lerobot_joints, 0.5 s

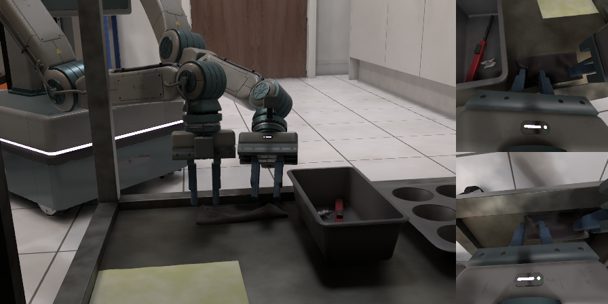R joints 34 -9 64 -15 -93 48, 695 -176 28, 10 -12 -99, 71 71 -2, 28. L joints 43 -17 35 28 -50 117, 775 -99 29, 39 -61 -69, -85 -52 -1, 28. Torso joints 155. Camera 1285 -788 354, -63 73 -27, 76 65 -3
{"right_j1.pos": 34.3, "right_j2.pos": -8.8, "right_j3.pos": 63.6, "right_j4.pos": -14.6, "right_j5.pos": -92.8, "right_j6.pos": 48.2, "right_grip.pos": 25, "left_j1.pos": 43.4, "left_j2.pos": -17.2, "left_j3.pos": 35.0, "left_j4.pos": 28.1, "left_j5.pos": -50.3, "left_j6.pos": 116.9, "left_grip.pos": 25, "t1.pos": 155.2}

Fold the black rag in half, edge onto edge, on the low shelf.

{"right_j1.pos": 35.0, "right_j2.pos": -9.1, "right_j3.pos": 69.0, "right_j4.pos": -15.1, "right_j5.pos": -98.7, "right_j6.pos": 46.9, "right_grip.pos": 25, "left_j1.pos": 42.1, "left_j2.pos": -17.7, "left_j3.pos": 44.0, "left_j4.pos": 25.6, "left_j5.pos": -58.7, "left_j6.pos": 121.1, "left_grip.pos": 25, "t1.pos": 155.1}
